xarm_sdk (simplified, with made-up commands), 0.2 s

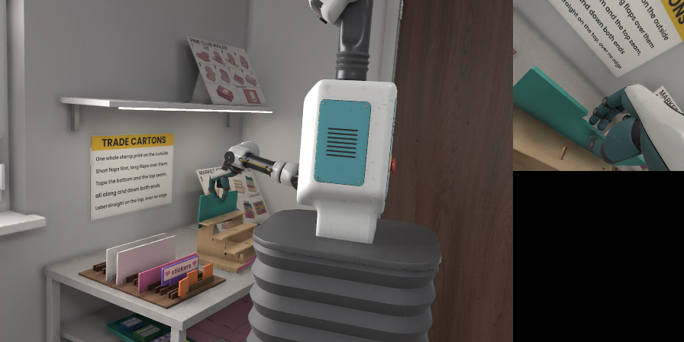R 508 -654 210, 4 -19 -98, 97 -24 9, 14, tips 15 32 124, 23 62 126, 6 61 125, -10 41 64, -22 39 59. Base. Camera -114 959 575, 28 -95 -15, -95 -30 6
arm.set_servo_cartesian([508.3, -653.7, 209.8, 174.7, 10.1, 75.1])
arm.set_gripper_position(126)
arm.move_thumb(14.6, 32.3, 124.2)
arm.move_index(23.5, 61.6, 125.6)
arm.move_middle(5.9, 61.3, 125.1)
arm.move_ring(-10.2, 41.0, 64.2)
arm.move_little(-21.9, 39.4, 58.5)
base.move(0.0, 0.0, 0.0)

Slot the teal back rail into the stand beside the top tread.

arm.set_servo_cartesian([508.5, -653.3, 242.7, 174.7, 10.1, 75.1])
arm.set_gripper_position(122)
arm.move_thumb(14.0, 32.1, 124.6)
arm.move_index(23.5, 62.1, 125.9)
arm.move_middle(5.9, 61.3, 125.2)
arm.move_ring(-10.3, 41.2, 64.9)
arm.move_little(-21.5, 39.4, 58.8)
base.move(0.1, 0.0, 0.0)
